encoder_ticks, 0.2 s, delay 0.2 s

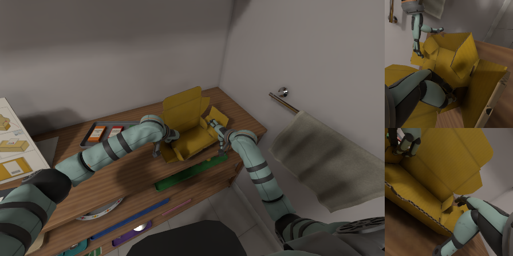R joints 9 17 -3 114 36 -70 22, 501 -231 896, 34 6 -94, 92 18 35, 81, tips 13 -31 88, 18 110 89, 3 111 90. L joints 59 25 -58 91 64 -78 9, 509 -13 907, 36 26 -90, -26 95 17, 0, tips 13 -33 104, 17 -43 105, 2 -41 104. Torso joints 291. Base. Head -13 43. Camera 109 -19 1420, 66 -17 -74, -23 -97 2
2153,2245,2012,3348,2458,1256,2298,81,13,-31,88,18,110,89,3,111,90,2722,2330,1392,3089,2774,1155,2150,0,13,-33,104,17,-43,105,2,-41,104,291,0,0,2048,1899,2538

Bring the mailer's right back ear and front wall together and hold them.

2186,2237,2008,3314,2447,1264,2297,81,13,-31,88,18,110,89,3,111,90,2718,2326,1388,3076,2772,1164,2140,0,18,-68,82,15,-19,90,4,-32,98,291,0,0,2048,1899,2538
